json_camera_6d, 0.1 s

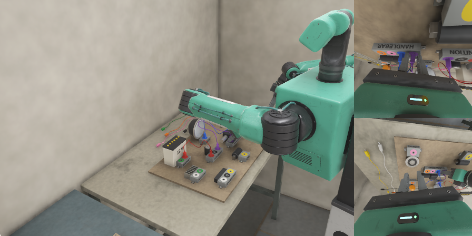R 503 -69 1613, -29 79 54, -32 45 -83, 22. L 288 107 1580, -36 47 80, -78 32 -54, 22. Base. Camera 1740, -6 -89 -46
{"right": {"position": [0.503, -0.069, 1.613], "rotation": [0.902, 0.412, -0.127, -0.322, 0.450, -0.833], "gripper": 0.022}, "left": {"position": [0.288, 0.107, 1.580], "rotation": [0.514, 0.820, -0.251, -0.778, 0.323, -0.539], "gripper": 0.022}, "base": [0.000, 0.000, 0.000]}

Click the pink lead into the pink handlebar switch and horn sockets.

{"right": {"position": [0.502, -0.069, 1.613], "rotation": [0.903, 0.411, -0.127, -0.322, 0.450, -0.833], "gripper": 0.022}, "left": {"position": [0.290, 0.104, 1.574], "rotation": [0.514, 0.820, -0.252, -0.778, 0.322, -0.540], "gripper": 0.022}, "base": [0.000, 0.000, 0.000]}
